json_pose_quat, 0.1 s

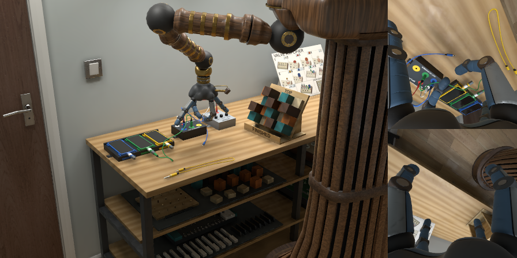R 412 -496 283, 0 0 -100, 0 100 0, 195, tips 0 -110 179, 109 0 179, 0 109 179, -109 0 179. L 504 383 132, -1 2 -100, -97 -26 0, 25, tips 0 22 163, 143 0 160, 0 -22 163, -146 0 157. Base. Camera -1331 1165 938, 85 -34 -39, -38 -93 -1
{"right": {"position": [0.412, -0.496, 0.283], "rotation": [0.001, 0.000, -1.000, 0.000], "gripper": 0.195, "thumb": [0.000, -0.110, 0.179], "index": [0.109, 0.000, 0.179], "middle": [0.000, 0.109, 0.179], "ring": [-0.109, 0.000, 0.179]}, "left": {"position": [0.504, 0.383, 0.132], "rotation": [0.004, -0.794, 0.608, 0.009], "gripper": 0.025, "thumb": [0.000, 0.022, 0.163], "index": [0.143, 0.000, 0.160], "middle": [0.000, -0.022, 0.163], "ring": [-0.146, 0.000, 0.157]}, "base": [0.000, 0.000, 0.000]}

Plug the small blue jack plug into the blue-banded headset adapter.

{"right": {"position": [0.411, -0.496, 0.283]}, "left": {"position": [0.505, 0.381, 0.116], "rotation": [0.006, -0.840, 0.543, 0.015], "index": [0.147, 0.000, 0.156], "middle": [0.001, -0.022, 0.163]}}
